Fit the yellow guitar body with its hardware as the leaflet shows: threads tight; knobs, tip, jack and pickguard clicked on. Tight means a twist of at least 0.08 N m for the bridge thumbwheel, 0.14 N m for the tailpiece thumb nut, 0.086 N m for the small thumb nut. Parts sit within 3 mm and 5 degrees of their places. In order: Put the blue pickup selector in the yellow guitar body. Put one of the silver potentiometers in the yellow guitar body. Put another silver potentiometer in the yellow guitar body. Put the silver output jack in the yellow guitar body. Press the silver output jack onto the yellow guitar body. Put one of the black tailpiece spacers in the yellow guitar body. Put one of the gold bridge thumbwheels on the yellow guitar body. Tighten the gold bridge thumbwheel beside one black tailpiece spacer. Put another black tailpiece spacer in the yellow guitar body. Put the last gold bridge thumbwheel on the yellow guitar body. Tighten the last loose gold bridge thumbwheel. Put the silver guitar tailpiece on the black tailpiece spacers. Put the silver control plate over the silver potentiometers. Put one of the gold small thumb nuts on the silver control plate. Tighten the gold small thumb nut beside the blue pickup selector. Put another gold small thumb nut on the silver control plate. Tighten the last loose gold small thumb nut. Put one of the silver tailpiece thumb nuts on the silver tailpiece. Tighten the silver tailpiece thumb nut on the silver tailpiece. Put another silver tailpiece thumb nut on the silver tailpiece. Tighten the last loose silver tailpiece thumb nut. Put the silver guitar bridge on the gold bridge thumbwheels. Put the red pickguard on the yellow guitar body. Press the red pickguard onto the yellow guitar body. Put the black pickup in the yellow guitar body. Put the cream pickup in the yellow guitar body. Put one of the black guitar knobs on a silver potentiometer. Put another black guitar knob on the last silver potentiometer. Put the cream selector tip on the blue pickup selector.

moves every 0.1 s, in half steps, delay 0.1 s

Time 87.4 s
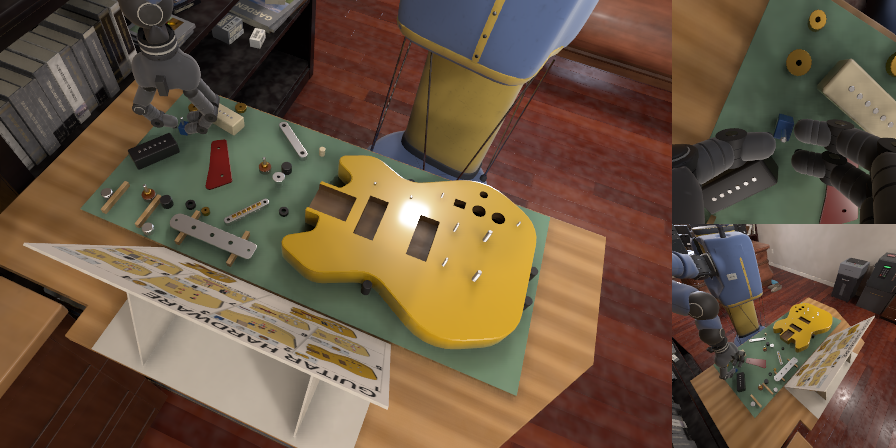C558 R436670409500600500600500502014t500481658i515518660m485518660e429549513

Ri500495500m500495500
R503498499t500503500i500495500m500495500
Rt500503500i500495500m500495500
Rt500503500i500495500m500495500
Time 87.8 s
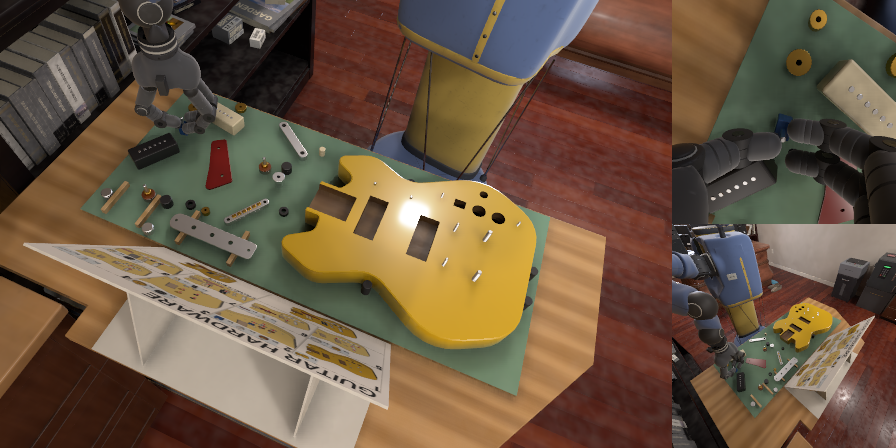C558 R436671409500600499600500503002t500487658i515511660m485511660e428549514

Rt500504500i500496500m500496500
Rt500499500i500500501m500501500
Rt500502498i500497498m500498499
Rt500506496i500494496m500496497
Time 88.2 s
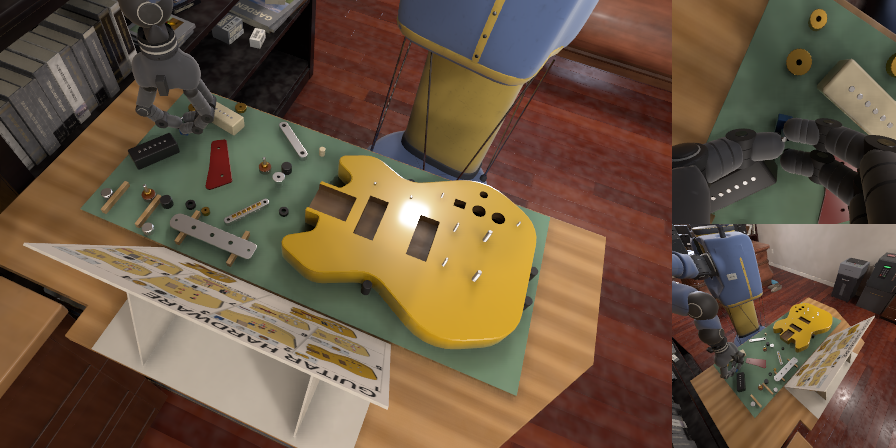C558 R436670409500600499600500503000t500488659i515509661m485508660e428550514

Rt500509495i500492495m500493496
hold
R504494501t500509495i500490495m500496498
R504490501
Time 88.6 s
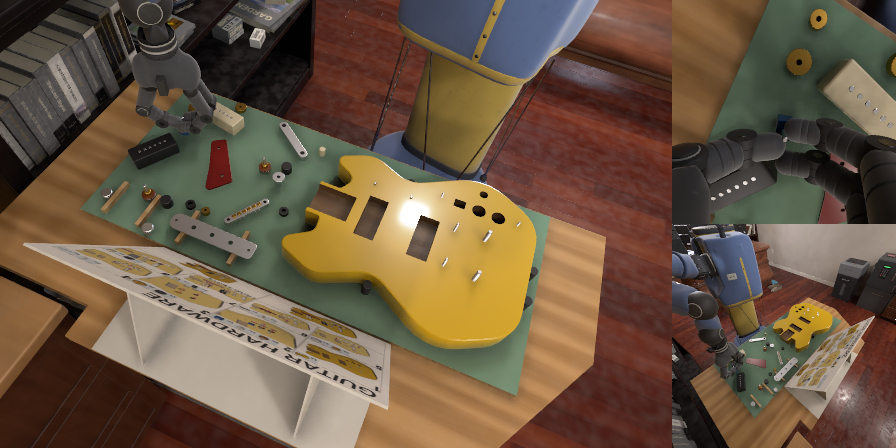C558 R436670409500600499600500503000t500489658i515509660m485503657e428550514

R503484499m500497499
R503480499i500489494
R502476501
R504474501
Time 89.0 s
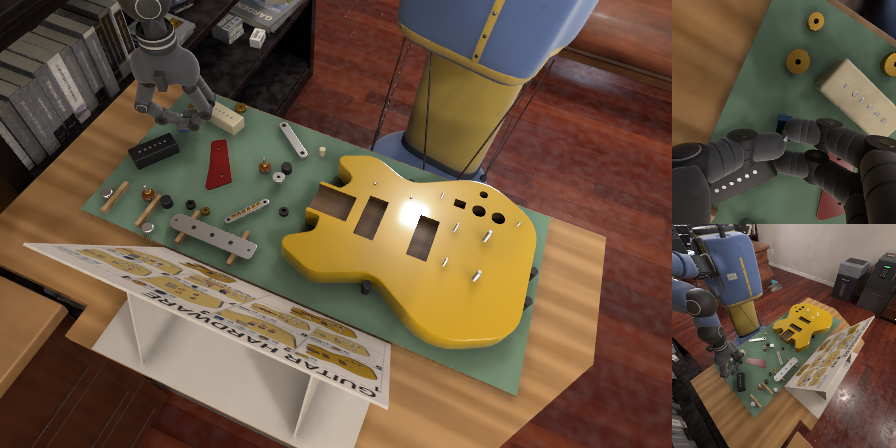C558 R436668409500600499600500503000t500490658i515510661m485502657e429549514

R502480501
hold
R502496501502502501500
R504498499
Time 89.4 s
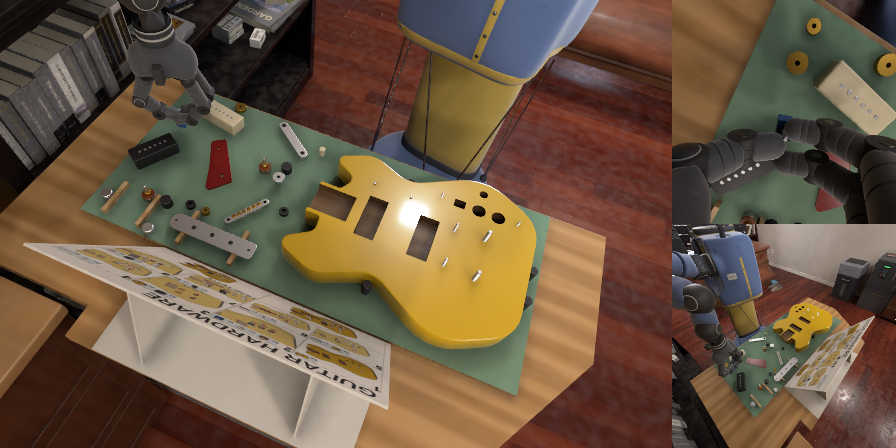C558 R436665409500600499600500503000t500490658i515510661m485502657e429547515

hold
hold
hold
R506472500500496500500
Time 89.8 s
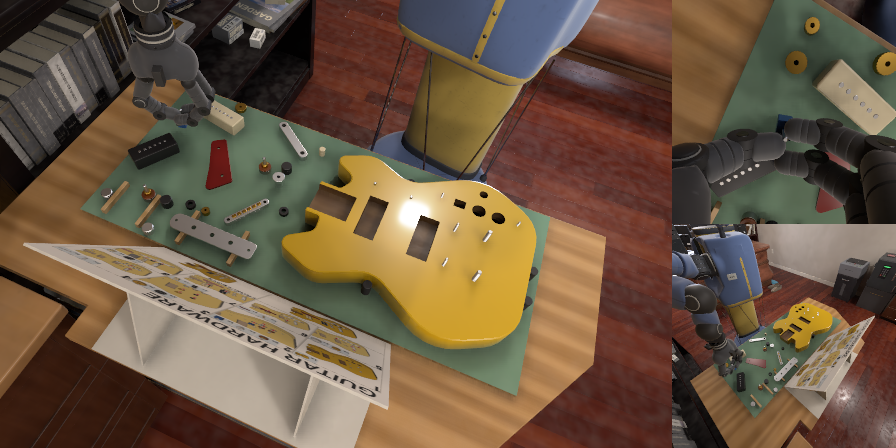C558 R436665409500600500600500502000t500490658i515510661m485502657e429547514

R516446497500492500500e512474502
R548436485499484502500e521464488
R583448474499476502500e526466469
R606468465502472501500e527472452
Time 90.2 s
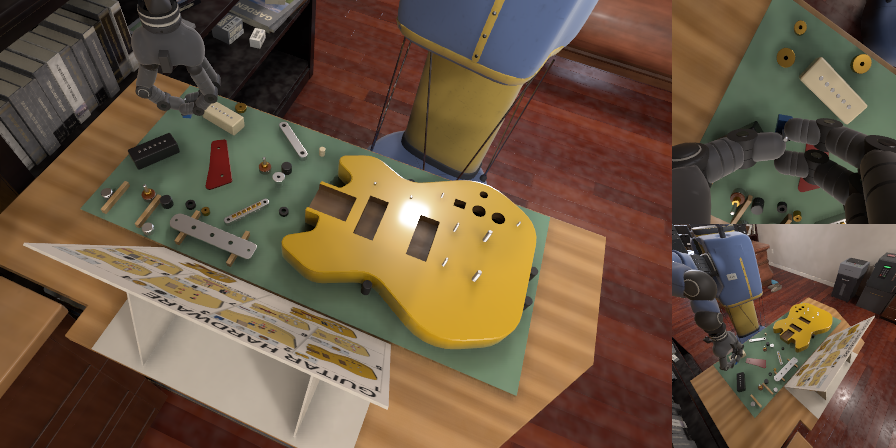C558 R442656407499600499599501510000t500490658i515510661m485502657e432542514

R613486461502470501500e527480442
R616496460500470500500e526486439
R617498463501470498500e528488438
R617496463501470498500e531488435
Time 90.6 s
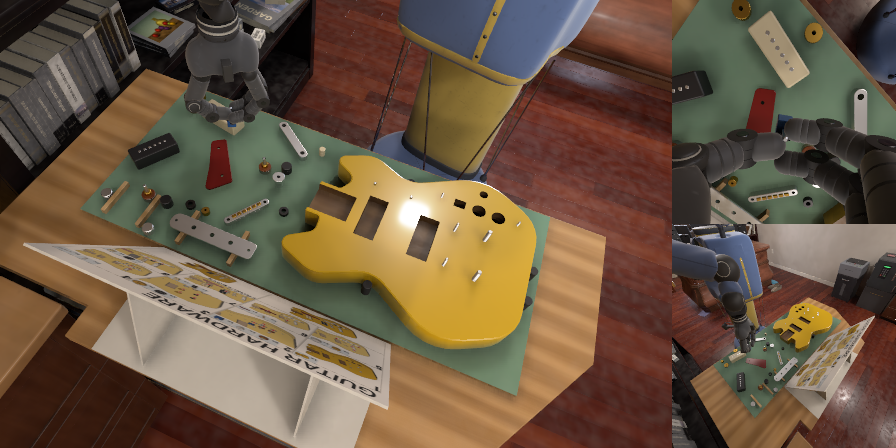C558 R466653399499600500595501532000t500490658i515510661m485502657e438536502

R617496463500470500500e535490432
R620496462500468500500e538490429
R618498461501470498500e542490430
R618498461501470498500t500509495i500488493m500497498e547490427
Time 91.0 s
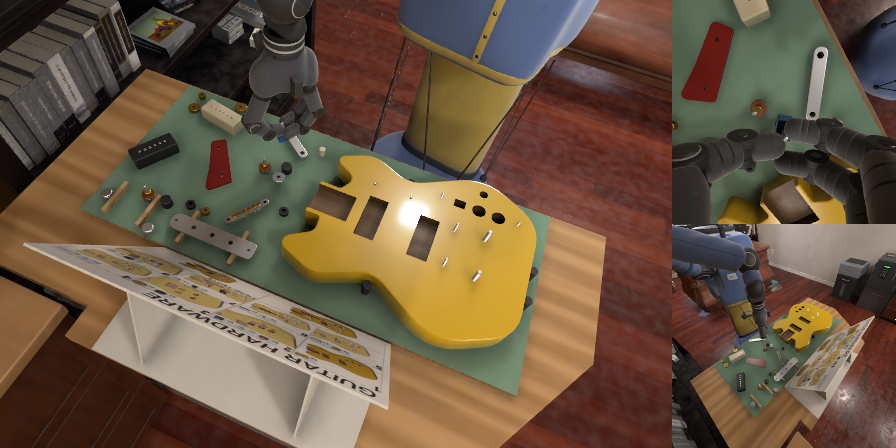C558 R490653391498600500585501552000t500490658i515510661m485502657e447532488

R618498461500470500500e551492427
R618496461500468500500e553494428
R618496461501468498500e557494429
R617498463501470498500e561494430
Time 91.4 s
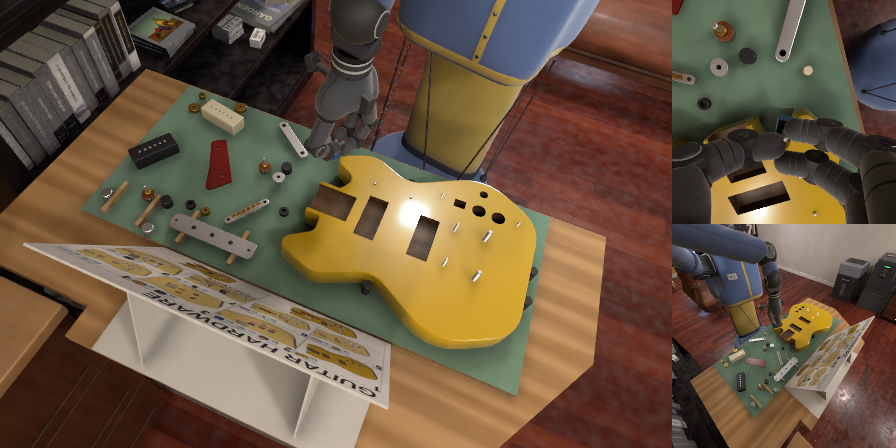C558 R514653383498600501571501570000t500490658i515510661m485502657e459529471

R617498463500470500500e564496431
R617498463500470500500e569498431
R618498461500470500500e573498432
R618498461498470499500e576498435
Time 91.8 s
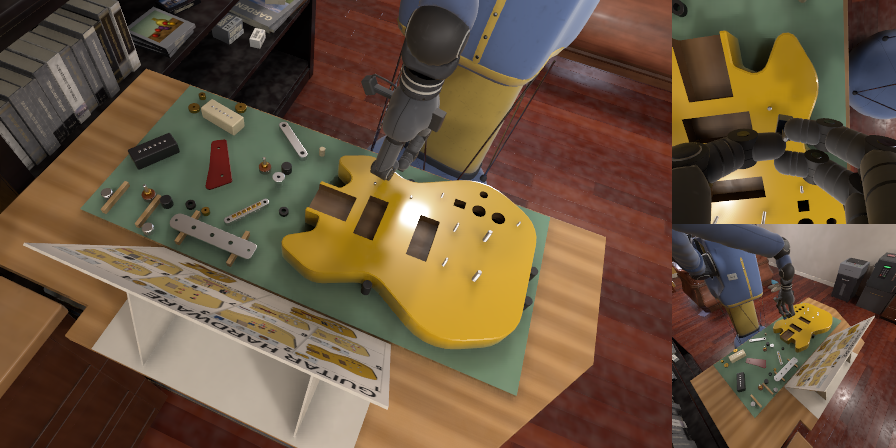C558 R539653375498600501554500584000t500490658i515510661m485502657e474527456

R617498463500470500500e579500437
R610500465500470500500e579502443
R598506469501474498500e570506451
R572510477499482497500
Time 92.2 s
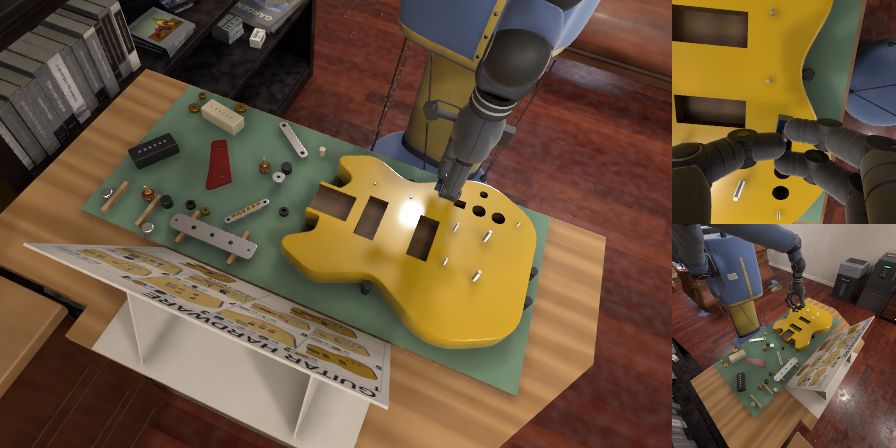C558 R562653367497600501535500594000t500490658i515510661m485502657e492526443

R541514487498490499500
R517510495498494499500
R506502500
hold
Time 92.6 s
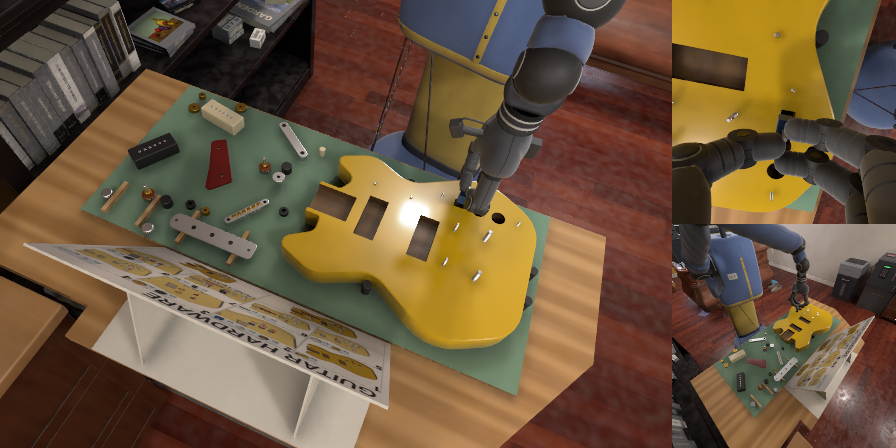C558 R570656364498600501528500596000t500490658i515510661m485502657e500528437

hold
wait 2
R501500503
hold
hold
